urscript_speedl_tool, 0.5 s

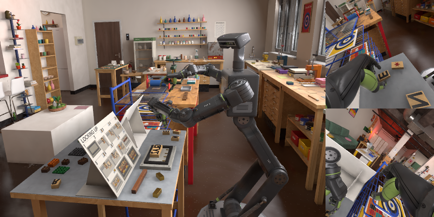R 11 338 1794, -51 86 -3, -86 -51 2, 37, tips 15 11 124, 15 82 126, 6 44 74, -10 40 66, -22 40 59. L 7 580 1695, 27 96 1, -8 4 -100, 25, tips 15 -19 124, 15 -75 125, 6 -43 75, -10 -40 66, -22 -40 59. Base. Camera 657, -1 26 96, 100 2 0

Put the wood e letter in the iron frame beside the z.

speedl(in_tool([-0.001, 0.000, 0.000, 0.00, 0.00, 0.00]), a=5) # right
rq_move(157) # right
set_thumb([0.000, 0.000, 0.000]) # right
set_index([0.000, 0.000, 0.000]) # right
set_middle([0.000, 0.000, 0.000]) # right
set_ring([0.000, 0.000, 0.000]) # right
set_little([0.000, 0.000, 0.000]) # right
speedl(in_tool([-0.016, -0.029, 0.047, 0.00, 0.00, -0.02]), a=5) # left
rq_move(189) # left
set_thumb([0.000, 0.000, 0.000]) # left
set_index([0.000, 0.000, 0.000]) # left
set_middle([0.000, 0.000, 0.000]) # left
set_ring([0.000, 0.000, 0.000]) # left
set_little([0.000, 0.000, 0.000]) # left
set_base([0.000, 0.000, 0.000])
